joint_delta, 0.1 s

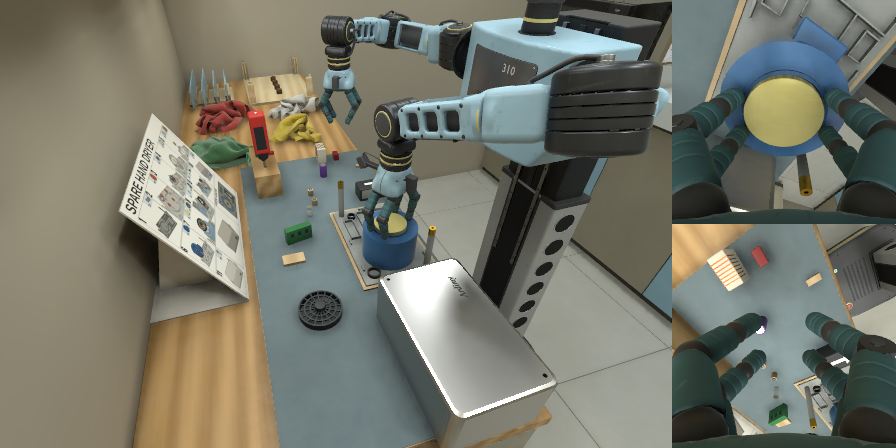R joints 84 80 -73 126 -84 99 77, 375 -306 1042, -1 0 -100, -86 51 1, 34, tips 19 -25 130, 19 25 131, -19 25 131, -19 -25 131. L joints 113 37 -117 119 -80 70 -75, 390 106 971, 0 -1 -100, -87 -49 0, 64, tips 19 40 131, 19 -40 131, -19 -40 131, -19 40 131. Torso joints 723. Base. Camera 655 659 1440, -20 -76 -62, -96 28 -3

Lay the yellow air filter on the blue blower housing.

R500500500500500500500499t500500500i500500500m500500500r500500500 L500500500500499500501504t500502500i500497500m500498500r500502500 B500500500
